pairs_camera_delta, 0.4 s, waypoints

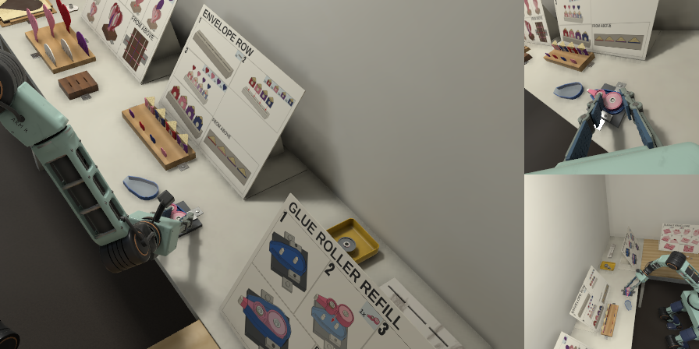R -188 93 1323, 18 -14 97, 96 23 -15, 39. Camera 1055, 5 -70 -71

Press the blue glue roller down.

position x=-1 y=+2 z=+1 rotation rx=-0.1 ry=-0.1 rz=+0.1 grip=+31
